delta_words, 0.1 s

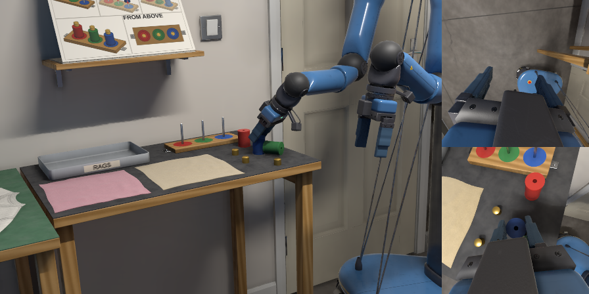R 98 416 1708, -52 77 38, 59 0 81, 42. L 352 361 1305, -16 99 -4, -21 0 98, 94. Base. Camera 474, -1 25 97, 100 5 0

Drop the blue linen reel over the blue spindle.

R up 1 tipaway 0 close 10
